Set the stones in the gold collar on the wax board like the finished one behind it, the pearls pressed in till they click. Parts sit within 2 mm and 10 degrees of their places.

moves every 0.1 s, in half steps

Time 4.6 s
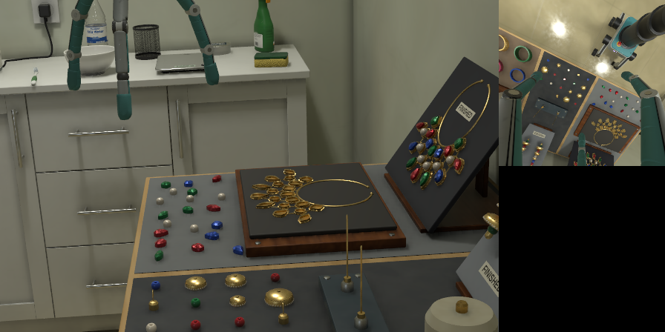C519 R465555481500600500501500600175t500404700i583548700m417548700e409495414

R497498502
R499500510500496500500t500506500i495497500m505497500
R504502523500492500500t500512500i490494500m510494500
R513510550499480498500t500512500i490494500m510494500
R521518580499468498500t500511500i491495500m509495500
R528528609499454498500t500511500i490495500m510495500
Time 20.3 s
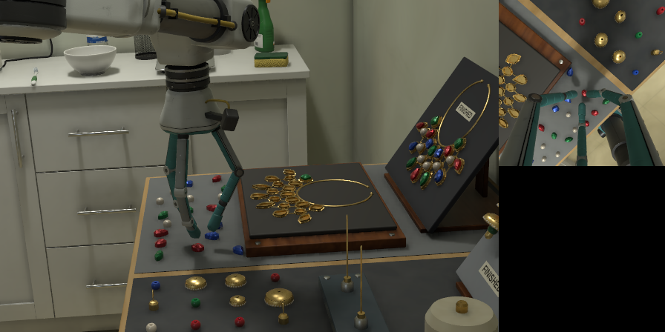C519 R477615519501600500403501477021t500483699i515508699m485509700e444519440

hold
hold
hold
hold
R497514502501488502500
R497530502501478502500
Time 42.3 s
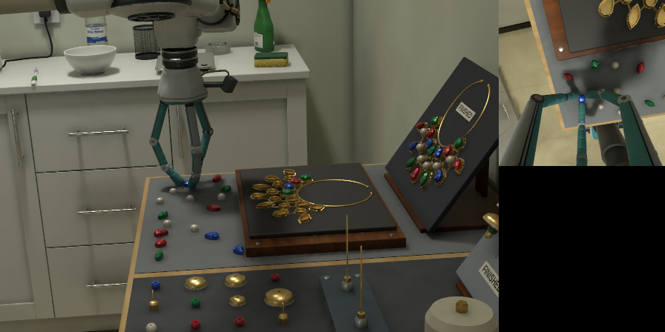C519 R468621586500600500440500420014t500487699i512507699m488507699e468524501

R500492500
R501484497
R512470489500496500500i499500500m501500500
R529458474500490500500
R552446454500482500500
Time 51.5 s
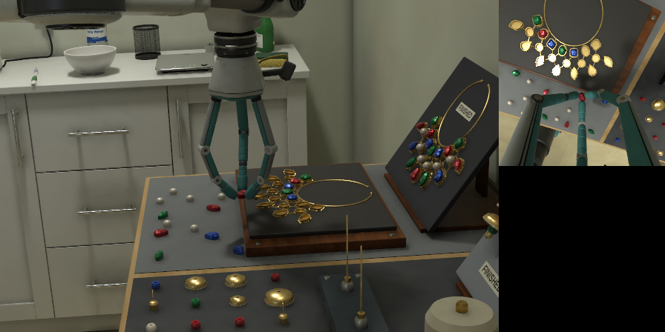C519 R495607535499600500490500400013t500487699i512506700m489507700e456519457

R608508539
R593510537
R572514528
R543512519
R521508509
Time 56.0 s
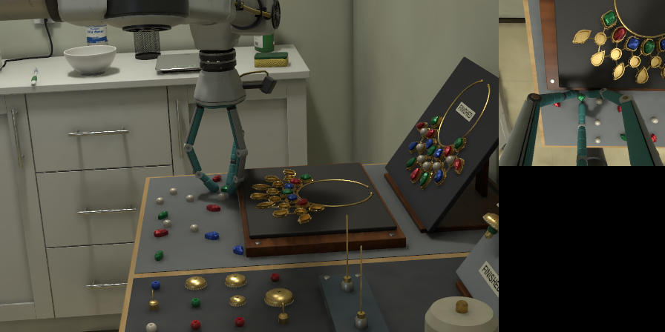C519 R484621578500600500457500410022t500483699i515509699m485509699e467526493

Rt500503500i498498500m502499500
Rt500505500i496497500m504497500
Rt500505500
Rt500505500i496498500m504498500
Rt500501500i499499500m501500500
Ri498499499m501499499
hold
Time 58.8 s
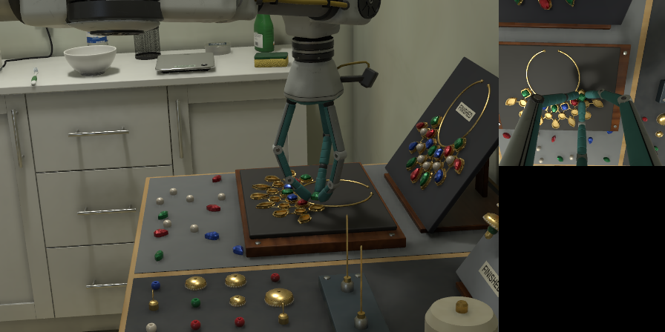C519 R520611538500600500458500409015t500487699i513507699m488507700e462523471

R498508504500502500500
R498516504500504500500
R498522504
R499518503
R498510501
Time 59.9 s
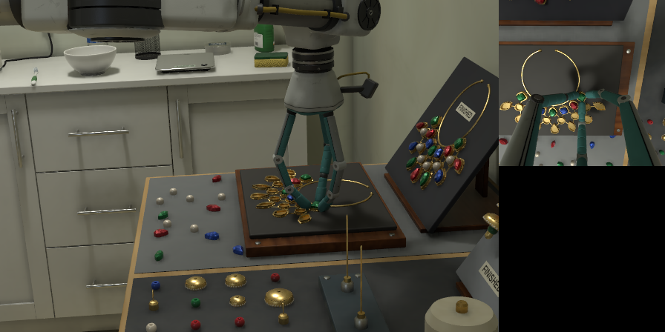C519 R520614538500600500456500410015t500487699i513507700m488507700e463525472

R497482502t500498500i502501500m498501500
R488472507t500497500
R471464514i501500500m498501500
R443468529500498500500
R410476540500496500500
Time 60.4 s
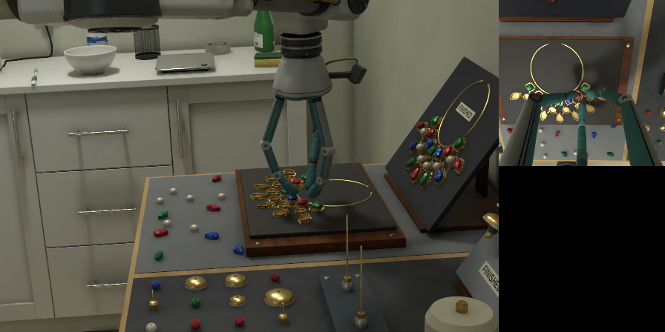C519 R514609541500600500456500410020t500484699i515508700m486509700e462522470

R384488551500494500500e494482485
R369498557500494500500e496484493
R366516559498494501500
R372528558499494503500
R394536548499494503500
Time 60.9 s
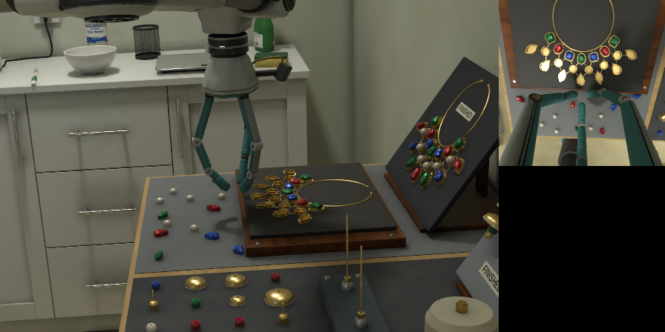C519 R487611552501600500461500408020t500484699i515508700m485509700e461519469

R422534536
R456522521
R478514510500498500500
hold
hold
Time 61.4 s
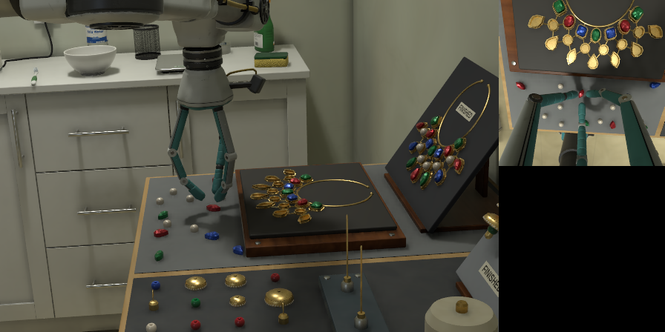C519 R480616556500600500462500407020t500484699i515508700m485509700e462522471

hold
hold
R498514501
R498530501
R498534501
R499526503
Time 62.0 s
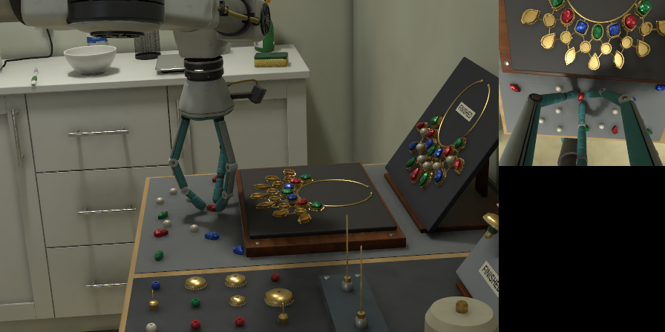C519 R480620556500600500462500407020t500484699i515508700m485509700e463524472

R498514501
hold
hold
Rt500503500i497499500m502498500
Rt500505500i495498500m504497500
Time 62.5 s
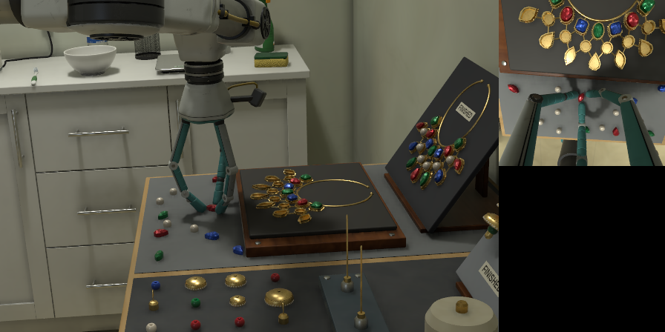C519 R480621556500600500462500407019t500485699i514508699m486508699e463525472

hold
Rt500505500i496498500m504498500
Rt500501500i498499500m501499500
Rm501499499
Ri499499499
R498500501
R498496501m502499500
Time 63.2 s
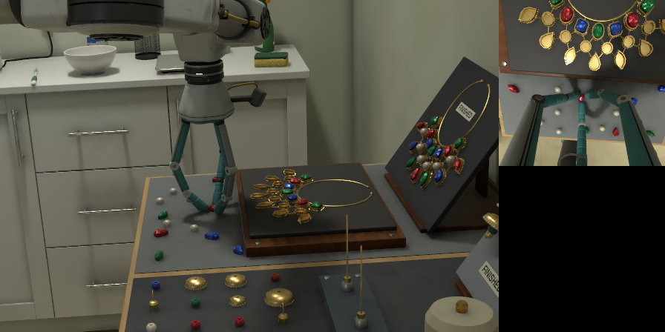C519 R480621556500600500462500407013t500489699i511507699m488507699e463525472

R498488501
R500478500500494500500
R513462490500476500500t500501499
R528452477500452500500
R556442456500428500500e485476467
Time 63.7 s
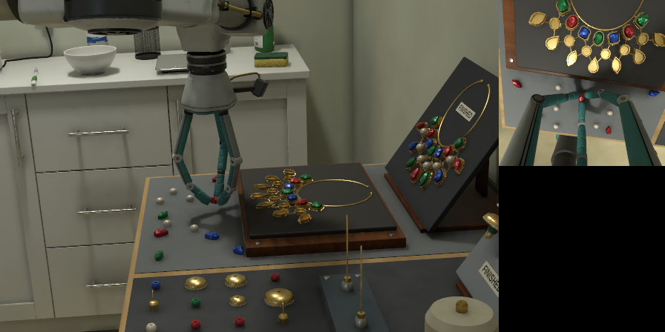C519 R482616554500600500474500404013t500488699i511507699m488507700e462523470

R575440438500410500500e481476460
R592454426500400500500
R597474421500396500500
R600492421500394500500
R598502422499396498500
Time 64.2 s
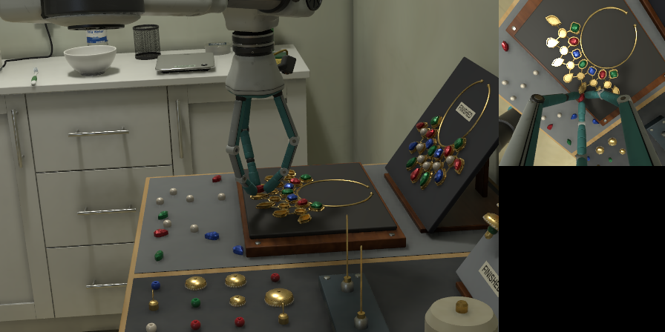C519 R501608539500600501543501410013t500488699i511507699m488507700e458521462

R586510432499400498500
R568514445499410498500
R543510466499434498500
R522508483499460498500
R507502496
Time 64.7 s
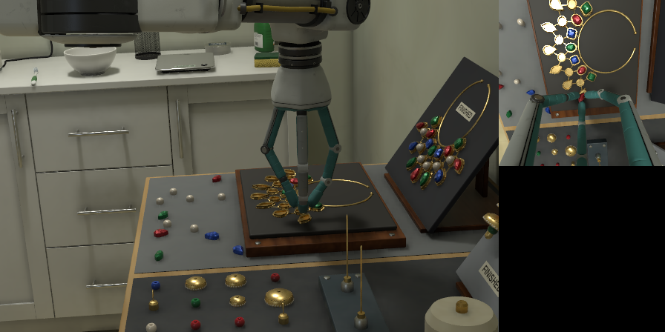C519 R515611528499600500586501449013t500488699i511507699m488507700e458525460

R500500500499494498500
hold
hold
R498506504500498500500
R498514504500496500500
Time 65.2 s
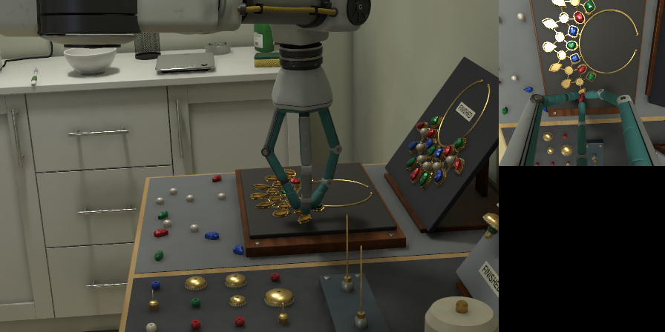C519 R515611528500600500587500451013t500488699i511507699m488507700e458525460

R498520504
R499518503t500501500
hold
hold
Ri499499500
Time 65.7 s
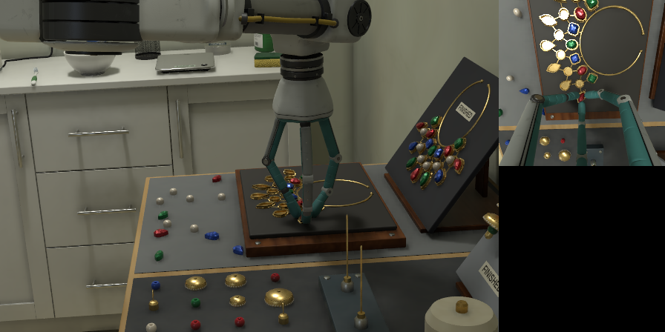C519 R515614528500600500588500453013t500488699i511507699m488507700e458527461

hold
hold
Rm501500500
R498496501t500500501i500500499m500500501
R498490501t500499500i501501500m499500500
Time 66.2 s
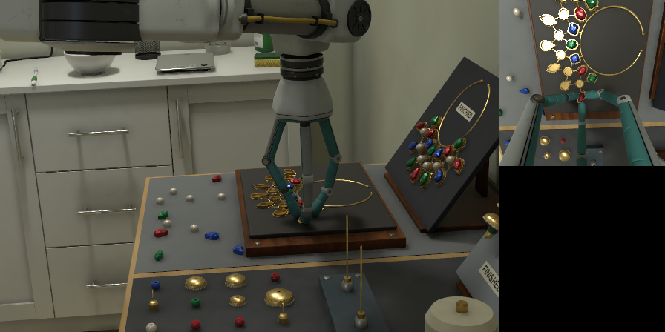C519 R515614528500600500588500453013t500488700i512507699m488507700e458527461

R497482502t500498500i502501500m498501500
R485472502500504500500t500497499i503501500m497501499
R470466504500510500500t500497500i502501500
R439470503500526500500t500497500m499501500e481474467
R407482503500540500500e475478457
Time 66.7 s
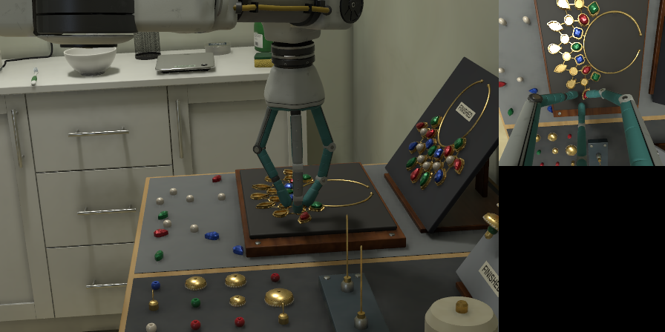C519 R512610528500600500586500450020t500484699i514508699m485508699e457524458

R379506503498552501500
R366522503498556501500
R375532503500556500500
R397530502501552502500
R432522502501538502500
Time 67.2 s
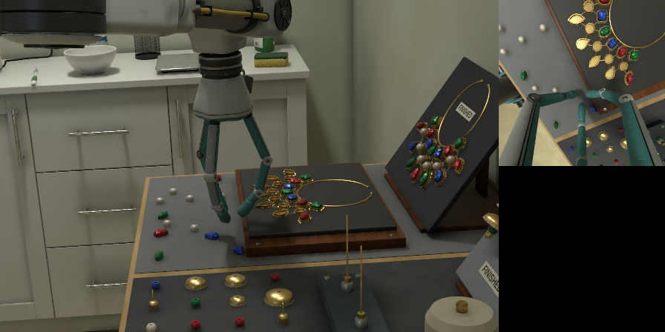C519 R486614528501600500559499419021t500483699i514508699m485509700e451523448

R464514502499524503500
R486506504
hold
hold
hold
hold
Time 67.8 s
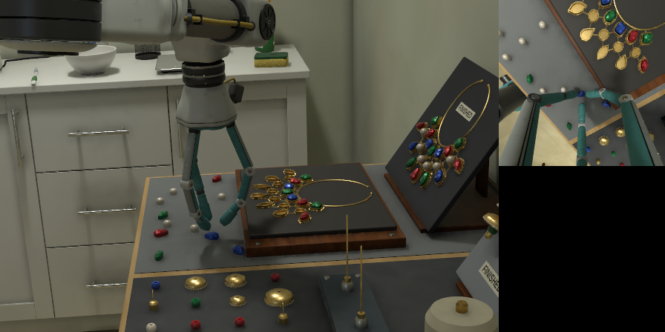C519 R481616528500600500550500413021t500483699i514508699m485509700e450524448

R499514503
R499528503
R498534501
R500526500
R498514501
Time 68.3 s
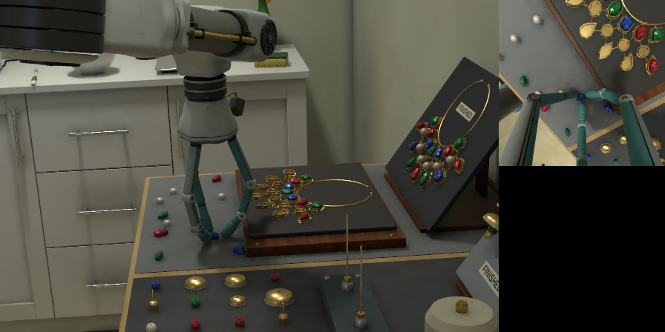C519 R481621528500600500550500413021t500483699i514508699m485509700e451526448

hold
hold
R498502501502500499500t500502500i498499500m502499500
Rt500504500i496498500m504498500
Rt500504500
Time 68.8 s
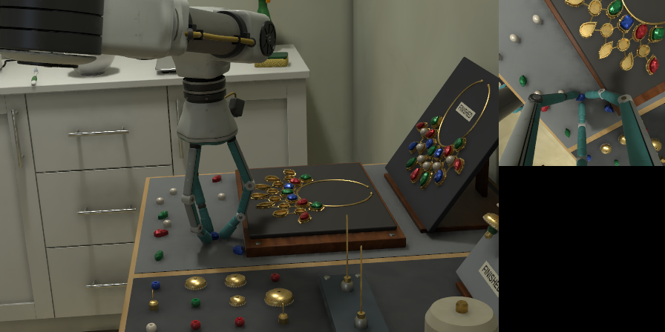C519 R481621528500600500550500413016t500486699i512507699m487508699e450527448

R499502503t500504500i496498500m504498500
Rt500504500i496498500m504498500
Rt500501500i501500500m504498500
Ri499499500m501499500
hold
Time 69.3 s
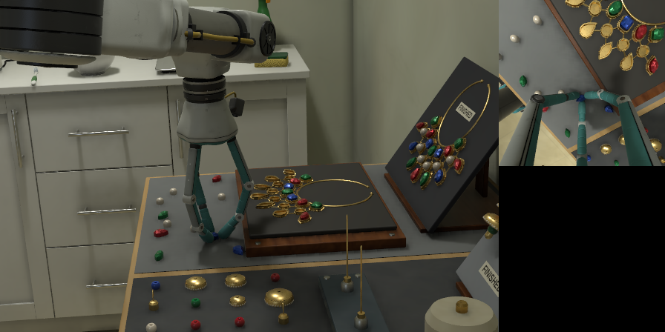C519 R481621528500600500550500413012t500488699i511506699m489507699e450527448

hold
R499498503
R499496503
R501486502500502500500
R505476504500506500500
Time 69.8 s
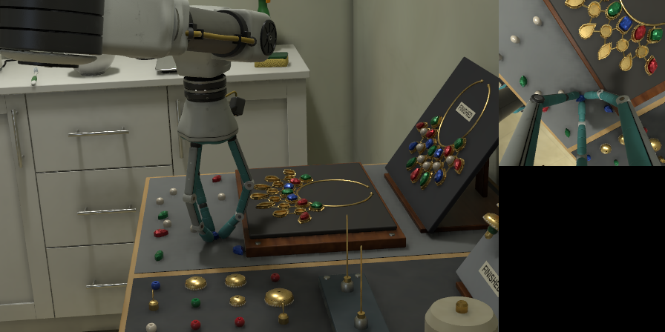C519 R482621528500600500550500413013t500487700i510506700m488507700e450527448

R515462505500528500500i499499499e501478502
R523452508500554500500
R533446509500582500500
R538444510500600500500
R541458511500612500500
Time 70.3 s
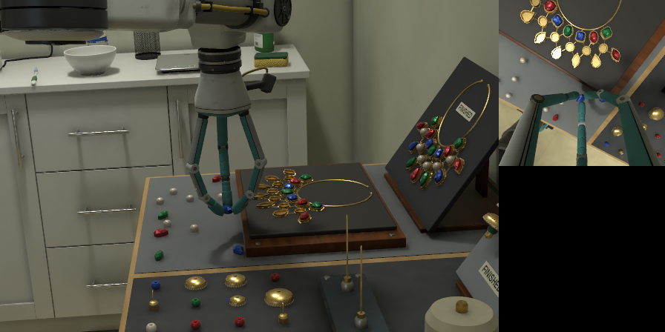C519 R488610529500600500502500400013t500487700i510506699m488507700e451522449

R542476513500616500500e513488523
R542490513500616500500e514492524
R542496513500616500500e514494524
R541498511500616500500
R541500511499616498500
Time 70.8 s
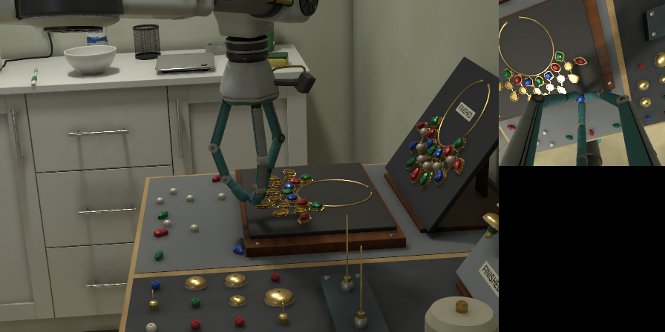C519 R498608532500600500425500434013t500487700i510506699m488507700e454519455

R541500511499616498500m502500499
R539502512499616498500
R536506510500610500500
R528510509500598500500m501499500e509502520
R517508506502572499500
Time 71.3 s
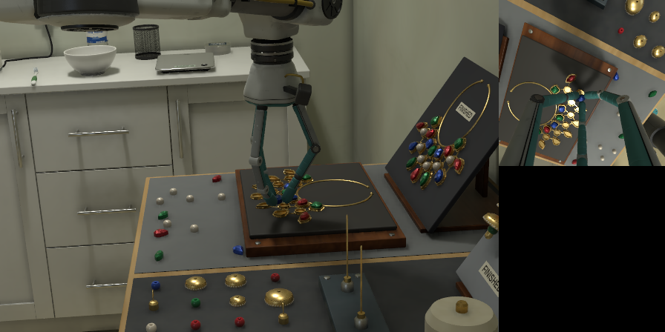C519 R506610533500600500400500508013t500487700i510506699m489507699e457520460

R507504505501542497500
R501502502499520498500
R500500500500506500500
hold
hold
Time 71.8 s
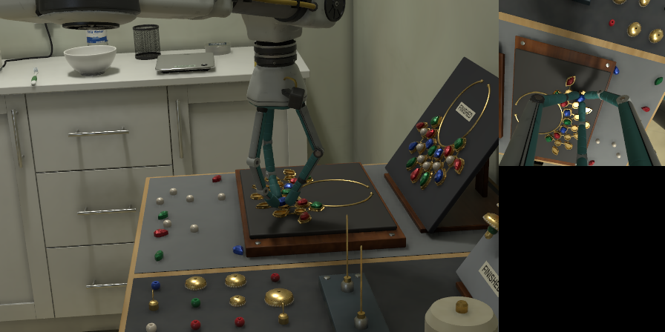C519 R507611534500600500402500521013t500487700i510506699m489507699e458520461

hold
R497508502500502500500
R495516503
R494522501
R497518502
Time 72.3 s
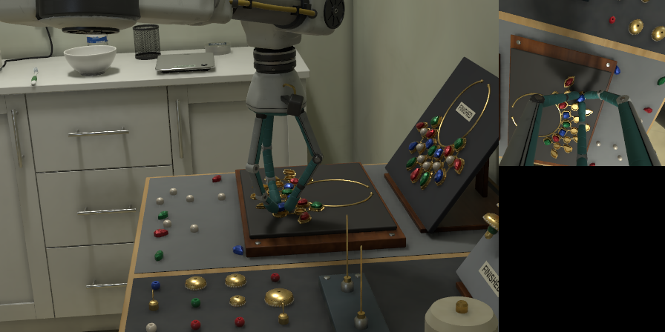C519 R506613534500600500403500522013t500487700i510506699m489507699e458521461

Rt500501499
R498504501
hold
Rt500501500
hold
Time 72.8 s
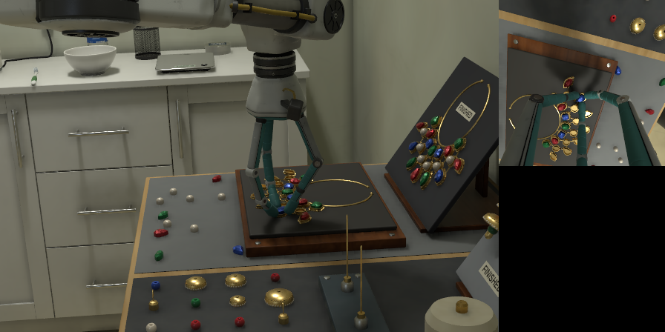C519 R506615534500600500403500522012t500487699i510506699m489507699e458522461

hold
R498496501t500501500i499500500m500499500
R498494501t500499500i501500500m499500500
R499488503t500498500i502501500m499501500
R498482504t500497500m498501500
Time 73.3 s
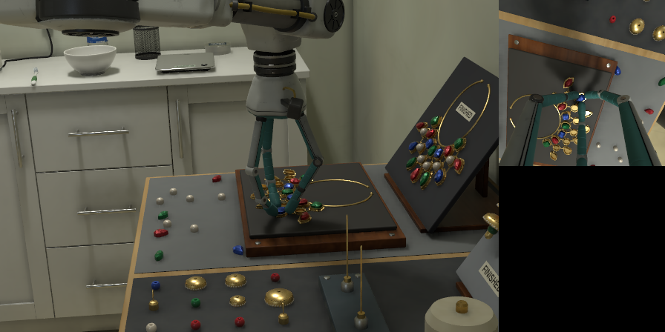C519 R506614533500600500403500522014t500486699i511506699m488507700e458522461

R490472506500498500500t500499500i503502500m498501500
R475466510498494501500t500499500
R451466519500482500500t500499500
R426474529500470500500
R405484536500460500500
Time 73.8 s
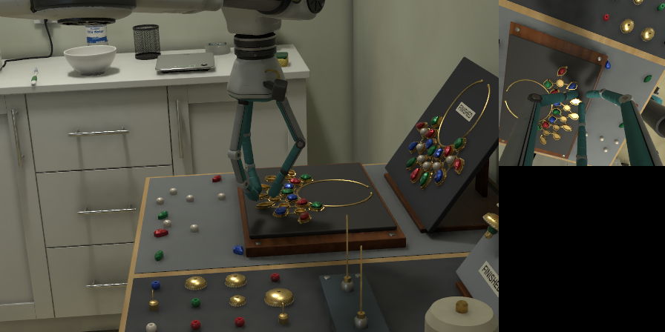C519 R500608536500600500401500514020t500484699i514508699m486508700e457518459

R392492541498458501500
R389500543498456501500e500490500
R384506544500456500500
R386520543500456500500
R388530542500456500500
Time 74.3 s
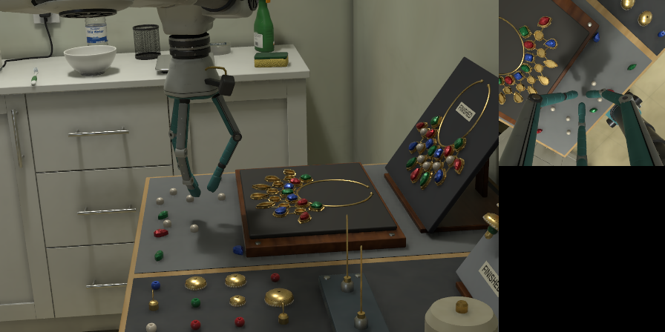C519 R476609545501600500402501481020t500484699i514508699m486508700e457517460

R402536538498458501500
R421532532499462503500
R449522520501472502500
R472514512501484502500
R489506504
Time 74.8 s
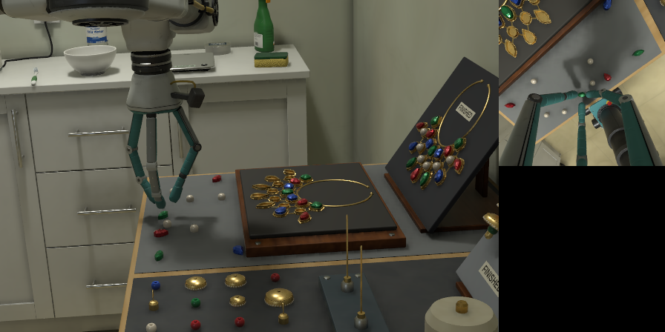C519 R461615550500600500410500457020t500484699i514508699m486508700e459520465

R495502503500498500500
R498498501
hold
hold
hold
R498514501
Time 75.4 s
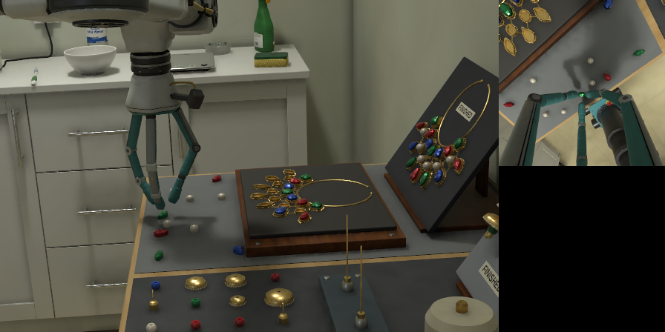C519 R460616550500600500410500457020t500484699i514508699m486508700e459520465

R498530501
R497536502
R499528503
hold
hold
